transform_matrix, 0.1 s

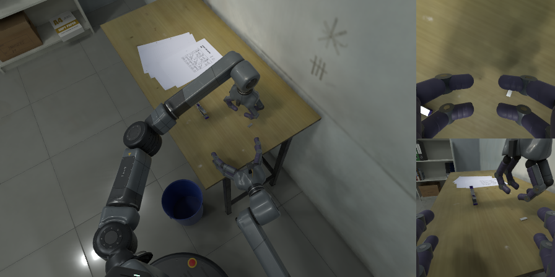R 576 300 89, 29 93 -23, 95 -30 0, 151, tips 22 -87 176, 22 88 176, -22 88 176, -22 -88 176. L 737 449 67, 11 13 -98, 34 -94 -9, 31, tips 22 25 156, 22 -25 156, -22 -25 156, -22 26 156. Camera 258 -80 1083, 23 43 -87, 80 -59 -8
right matrix: 0.068 0.955 0.290 0.576 0.224 -0.298 0.928 0.300 0.972 0.002 -0.234 0.089; gripper: 0.151; thumb: 0.022 -0.087 0.176; index: 0.022 0.088 0.176; middle: -0.022 0.088 0.176; ring: -0.022 -0.088 0.176
left matrix: 0.935 0.335 0.112 0.737 0.321 -0.938 0.131 0.449 0.149 -0.087 -0.985 0.067; gripper: 0.031; thumb: 0.022 0.025 0.156; index: 0.022 -0.025 0.156; middle: -0.022 -0.025 0.156; ring: -0.022 0.026 0.156

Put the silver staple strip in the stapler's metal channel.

right matrix: 0.068 0.955 0.289 0.576 0.224 -0.297 0.928 0.300 0.972 0.002 -0.234 0.089; middle: -0.022 0.089 0.175; ring: -0.022 -0.088 0.175
left matrix: 0.976 0.202 0.077 0.749 0.198 -0.978 0.060 0.419 0.087 -0.044 -0.995 0.044; middle: -0.022 -0.026 0.156
